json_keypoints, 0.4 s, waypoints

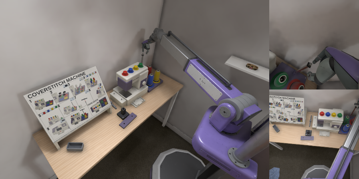R 836 -359 310, -5 1 -100, 99 -16 -5, 14, tips 15 24 122, 15 71 123, 7 36 87, -9 31 78, -18 32 70. Base. Camera 203 705 921, 41 -63 -66, -79 -61 8
{"arm": {"points": [842.4, -360.2, 429.4, 818.9, -356.6, 310.5, 852.8, -362.1, 308.6], "thumb": [15.3, 24.2, 122.4], "index": [15.2, 71.0, 123.2], "middle": [6.6, 36.2, 87.0], "ring": [-8.8, 31.4, 78.3], "little": [-18.2, 31.9, 70.4]}, "base": [0.0, 0.0, 0.000]}

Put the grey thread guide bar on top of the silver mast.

{"arm": {"points": [837.5, -342.8, 447.4, 814.2, -340.4, 328.6, 847.2, -345.5, 326.7], "thumb": [15.4, 24.3, 122.4], "index": [15.5, 70.3, 123.3], "middle": [6.6, 36.2, 87.1], "ring": [-9.2, 31.3, 76.9], "little": [-17.9, 32.5, 70.3]}, "base": [0.0, 0.1, 0.000]}
